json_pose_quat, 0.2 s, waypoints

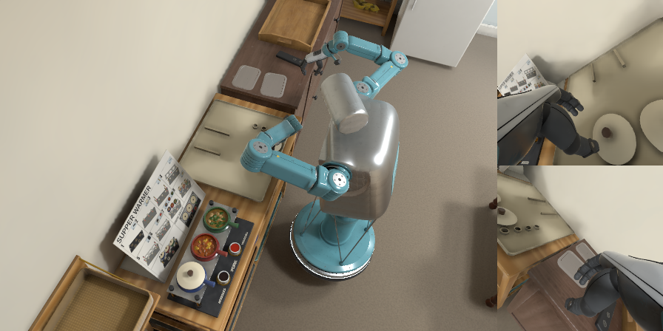R 355 -438 178, 0 0 -100, 99 16 0, 37, tips 15 21 124, 24 73 125, 7 73 125. L 434 56 107, 0 1 -100, -90 -43 -1, 62, tips 15 -8 125, 22 -85 126, 4 -85 125. Base. Camera 172 1103 1579, 17 -54 -82, -94 -33 3
{"right": {"position": [0.355, -0.438, 0.178], "rotation": [0.001, 0.646, 0.763, -0.001], "gripper": 0.037, "thumb": [0.015, 0.021, 0.124], "index": [0.024, 0.073, 0.125], "middle": [0.007, 0.073, 0.125]}, "left": {"position": [0.434, 0.056, 0.107], "rotation": [0.005, -0.847, 0.532, 0.002], "gripper": 0.062, "thumb": [0.015, -0.008, 0.125], "index": [0.022, -0.085, 0.126], "middle": [0.004, -0.085, 0.125]}, "base": [0.000, 0.000, 0.000]}

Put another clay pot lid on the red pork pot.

{"right": {"rotation": [0.001, 0.646, 0.763, 0.000], "thumb": [0.015, 0.020, 0.124]}, "left": {"position": [0.430, 0.039, 0.083], "rotation": [0.002, -0.843, 0.537, 0.002], "index": [0.022, -0.084, 0.126]}}
